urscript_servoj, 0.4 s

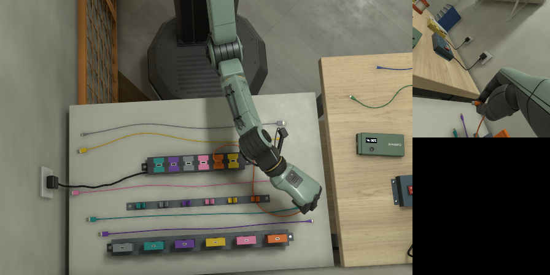R joints -9 23 96 34 -61 -43, 742 236 956, 45 24 -86, 55 69 47, 0, tips 15 51 148, 24 61 149, 8 54 76, -14 52 67. Torso joints 613. Base. Camera 797 -62 2269, -20 2 -98, 6 100 0
servoj([-0.1637, 0.4024, 1.6689, 0.5865, -1.0601, -0.7576])
rq_move(255)
set_thumb([0.015, 0.051, 0.148])
set_index([0.024, 0.061, 0.149])
set_middle([0.008, 0.054, 0.076])
set_ring([-0.014, 0.052, 0.067])
set_torso([0.613])
set_base([0.000, 0.000, 0.0000])

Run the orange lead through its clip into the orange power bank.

servoj([-0.1799, 0.4029, 1.6753, 0.5250, -1.0872, -0.6606])
set_thumb([0.021, 0.066, 0.143])
set_index([0.025, 0.047, 0.144])
set_base([0.000, 0.000, 0.0001])
